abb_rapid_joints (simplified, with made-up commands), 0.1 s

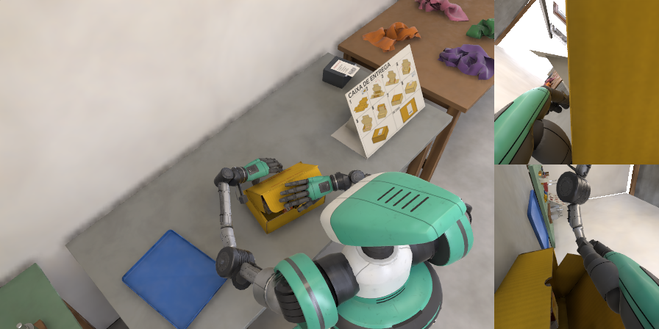R joints 24 45 -35 119 101 -35 -96, 454 -4 114, 59 56 -58, -30 82 48, 30, tips 55 104 75, 27 144 97, 5 154 102, -17 144 98, -39 121 88. L joints 58 20 -40 60 101 -69 -84, 605 29 60, 15 -44 -88, 5 90 -44, 96, tips 16 12 122, 17 -105 124, 3 -107 125, -13 -107 122, -28 -104 102. Torso joints 231. Base. Camera -280 434 1378, 59 -21 -78, -42 -90 -7
T_ROB_R: MoveAbsJ [24.1,44.6,-34.5,118.6,100.8,-34.9,-95.7], v10, fine, tool0;
T_ROB_R: g_MoveTo 30.2;
T_ROB_R: Set_thumb [55.0,103.5,74.5];
T_ROB_R: Set_index [26.8,143.7,96.8];
T_ROB_R: Set_middle [4.8,153.7,101.9];
T_ROB_R: Set_ring [-17.3,144.4,97.6];
T_ROB_R: Set_little [-39.4,120.8,88.1];
T_ROB_L: MoveAbsJ [58.0,20.5,-40.1,60.1,101.4,-68.8,-83.6], v10, fine, tool0;
T_ROB_L: g_MoveTo 96.0;
T_ROB_L: Set_thumb [15.7,12.0,122.5];
T_ROB_L: Set_index [16.9,-105.4,123.9];
T_ROB_L: Set_middle [3.4,-107.1,125.3];
T_ROB_L: Set_ring [-12.8,-106.8,121.8];
T_ROB_L: Set_little [-27.9,-104.2,102.3];
Set_torso [230.9];
Set_base [0.0,0.0,0.0];

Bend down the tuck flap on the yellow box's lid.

T_ROB_R: MoveAbsJ [24.8,40.7,-33.8,113.1,104.3,-38.3,-103.6], v300, fine, tool0;
T_ROB_R: Set_index [27.2,143.5,96.5];
T_ROB_R: Set_ring [-17.3,144.5,97.5];
T_ROB_R: Set_little [-39.8,122.4,85.7];
T_ROB_L: MoveAbsJ [57.6,20.6,-40.4,60.8,101.1,-68.7,-83.7], v30, fine, tool0;
T_ROB_L: Set_thumb [17.4,11.9,122.4];
T_ROB_L: Set_index [25.9,-112.4,121.9];
T_ROB_L: Set_middle [3.6,-106.8,125.4];
T_ROB_L: Set_ring [-12.7,-106.5,121.6];
T_ROB_L: Set_little [-27.6,-103.8,102.3];
Set_base [-0.1,0.0,0.0];
